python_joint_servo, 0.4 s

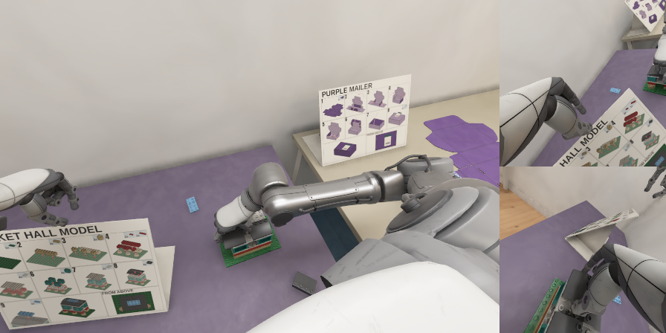R joints 16 58 -54 133 48 -51 -9, 402 -164 120, 2 0 -100, 26 97 0, 39, tips 12 12 134, 17 86 136, 7 48 68, -11 47 60. L joints 75 70 -75 117 -106 47 -150, 539 141 343, 0 -1 -100, -76 65 -1, 10, tips 15 -32 135, 16 -69 135, 7 -47 80, -11 -43 72. Torso joints 822. Base. Camera 121 -42 778, 55 -36 -75, -54 -84 0
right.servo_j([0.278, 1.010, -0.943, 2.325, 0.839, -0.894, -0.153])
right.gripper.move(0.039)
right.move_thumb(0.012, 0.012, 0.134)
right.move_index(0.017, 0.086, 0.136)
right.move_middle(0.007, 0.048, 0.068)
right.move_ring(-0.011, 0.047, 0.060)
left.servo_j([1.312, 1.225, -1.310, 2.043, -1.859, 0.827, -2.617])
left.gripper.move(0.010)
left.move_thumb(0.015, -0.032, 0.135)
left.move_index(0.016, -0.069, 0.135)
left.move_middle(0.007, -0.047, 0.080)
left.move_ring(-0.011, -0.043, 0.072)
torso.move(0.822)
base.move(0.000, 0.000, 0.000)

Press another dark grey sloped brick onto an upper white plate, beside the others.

right.servo_j([0.287, 1.007, -0.949, 2.309, 0.853, -0.887, -0.170])
right.gripper.move(0.024)
right.move_thumb(0.011, 0.029, 0.132)
right.move_index(0.018, 0.068, 0.133)
left.servo_j([1.312, 1.224, -1.310, 2.040, -1.857, 0.827, -2.619])
left.move_thumb(0.016, -0.032, 0.135)
left.move_index(0.016, -0.069, 0.136)
left.move_middle(0.007, -0.047, 0.079)
